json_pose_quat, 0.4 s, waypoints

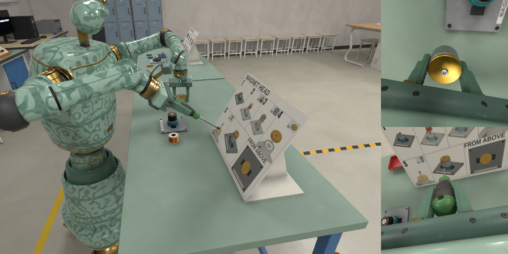R 595 -257 221, 70 36 -62, 39 -92 -9, 32. L 492 154 82, 0 0 -100, -99 -15 0, 52. Base. Camera 739 -954 540, -16 86 -48, 99 17 -2
{"right": {"position": [0.595, -0.257, 0.221], "rotation": [0.125, -0.885, -0.159, -0.420], "gripper": 0.032}, "left": {"position": [0.492, 0.154, 0.082], "rotation": [0.000, -0.760, 0.650, 0.003], "gripper": 0.052}, "base": [0.000, 0.000, 0.000]}

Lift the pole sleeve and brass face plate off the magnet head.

{"right": {"position": [0.595, -0.258, 0.221], "rotation": [0.125, -0.885, -0.160, -0.420], "gripper": 0.000}, "left": {"position": [0.493, 0.163, 0.032], "rotation": [0.001, -0.760, 0.650, 0.004], "gripper": 0.042}}
